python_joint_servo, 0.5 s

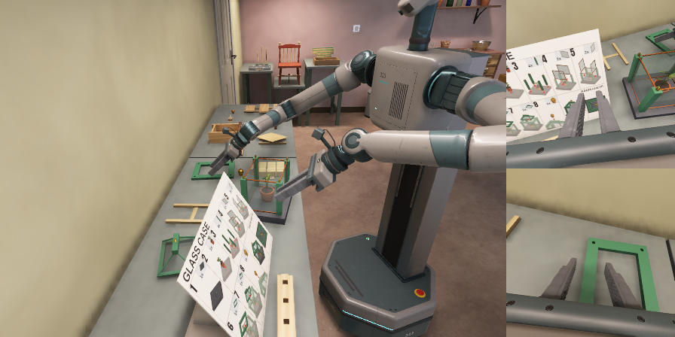R joints 45 39 -55 94 -163 73 64, 772 -332 49, 68 -21 -71, -29 -96 0, 56. L joints 100 61 -113 123 -131 37 52, 657 223 235, 64 -40 -66, -54 -84 0, 22. Torso joints 746. Base. Camera 936 888 724, -25 -84 -49, -95 30 -4
right.servo_j([0.778, 0.684, -0.955, 1.647, -2.849, 1.267, 1.122])
right.gripper.move(0.056)
left.servo_j([1.753, 1.056, -1.965, 2.147, -2.288, 0.650, 0.911])
left.gripper.move(0.022)
torso.move(0.746)
base.move(0.000, 0.000, 0.000)

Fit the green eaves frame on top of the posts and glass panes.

right.servo_j([0.775, 0.679, -0.956, 1.637, -2.855, 1.259, 1.125])
left.servo_j([1.753, 1.062, -1.966, 2.145, -2.282, 0.648, 0.901])
